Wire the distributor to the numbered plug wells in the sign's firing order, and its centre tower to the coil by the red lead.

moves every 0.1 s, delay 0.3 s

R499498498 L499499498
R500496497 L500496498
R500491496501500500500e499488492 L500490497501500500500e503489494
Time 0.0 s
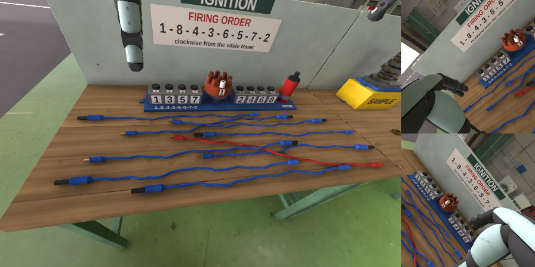C547 R571504310500600500470500595081t513490603i518589604m503590605e619507249 L483516295500600500530500405081t513510603i518411604m503410605e423487241 E481527

R500484495e499477485 L500483496e504479489
R501478494e499469485 L500477494e504474489
R500475495e498466487 L500476495e505474491
R499472498501500500500e495463487 L500473498501500500500e506473491
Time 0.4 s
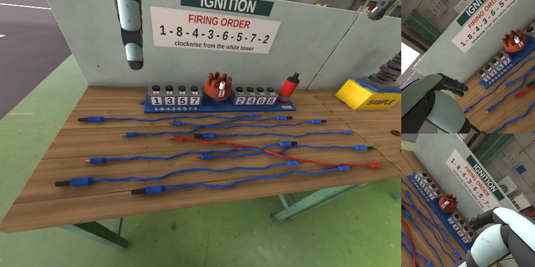C546 R571504311500600500469500595081t513490603i518589604m503590605e618507247 L483516296500600500531500405081t513510603i518411604m503410605e424487240 E481527

R499474500e496466489 L499474500e505475492
R500478500e498470492 L498478500e504477494
R500480499e499472494 L498480500e503479495
R499479499e499473494 L499479499e504479496
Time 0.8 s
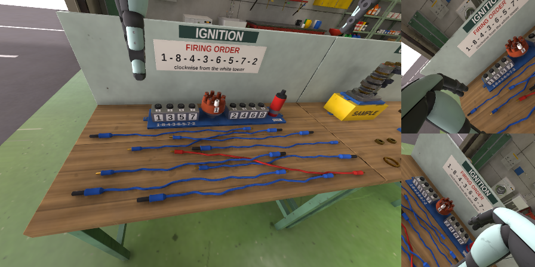C543 R568506319500600501469499595081t513490603i518589604m503590605e614506249 L480518303499600501531501405081t513510603i518411604m503410605e423488242 E481527

R499480499e499473495 L500480498e504479496
R499480498e499473495 L499481499e504480496
R499479499e498473495 L499480499e504480496
R499479500e497473496 L498480499e504481497
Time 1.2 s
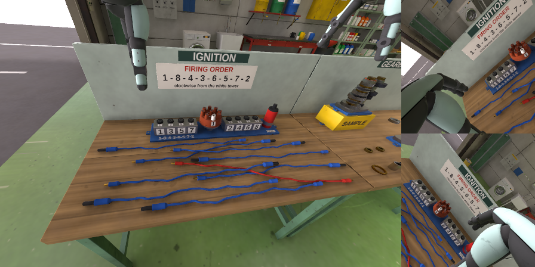C540 R565510326500600501468499595081t513490603i518589604m503590605e611505253 L477522310499600501532501405081t513510603i518411604m503410605e423491246 E481527

R499480499e497474496 L499480500e504481497
R499481499e498475496 L499481500e504482498
R499480499500500500500e497475497 L499481499500500500500e503482498
R499480499e497475498 L499481499e503482498
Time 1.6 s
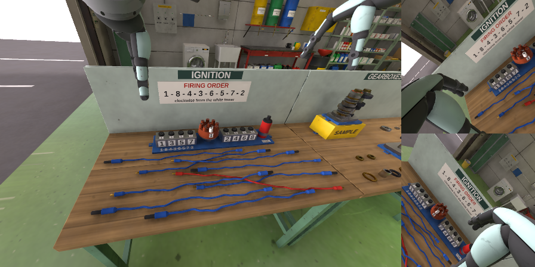C537 R563513333500600501468499595081t513490603i518589604m503590605e608504257 L475525317499600501532501405081t513510603i518411604m503410605e422493249 E481527

R499481500e497476498 L499481500e503482498
R499482500500500500500e497476499 L498482500499500499500e503482498
R498485500e499478499 L498486500e502483499
R498491500500500500500e500483500 L499491500e501488501
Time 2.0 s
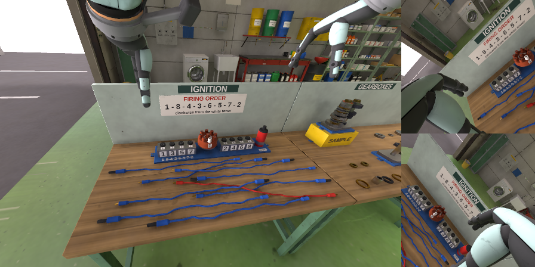C534 R561516339500600501468500595081t513490603i518589604m503590605e605504261 L473528323499600501532501405081t513510603i518411604m503410605e422495253 E481527

R499496500 L499497500
hold
hold
hold
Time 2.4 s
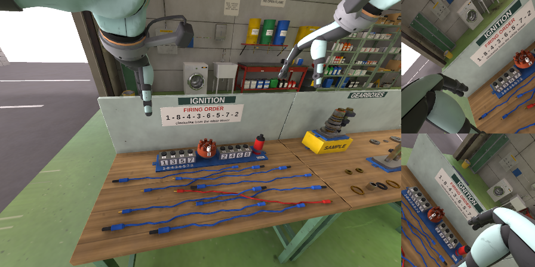C533 R559520344500600500468500595081t513490603i518589604m503590605e603503265 L471532328500600500532500405081t513510603i518411604m503410605e421497257 E481527

hold
E502501
E518511
E543528
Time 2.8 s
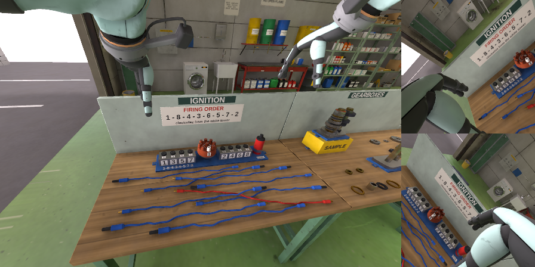C533 R559520344500600500468500595081t513490603i518589604m503590605e603503264 L471532328500600500532500405081t513510603i518411604m503410605e421497257 E481527

E565542
E569544
E551532
R499498498
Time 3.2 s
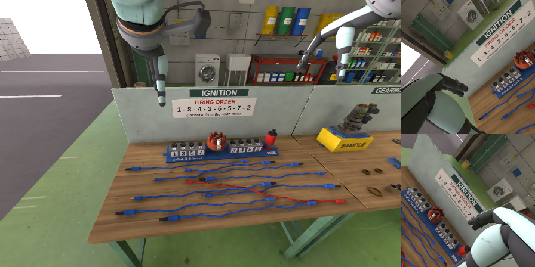C537 R571518338500600500478500598081t513490603i518589604m503590605e606501254 L482531331500600500522500402081t513510603i518411604m503410605e425495265 E488531

hold
hold
hold
hold
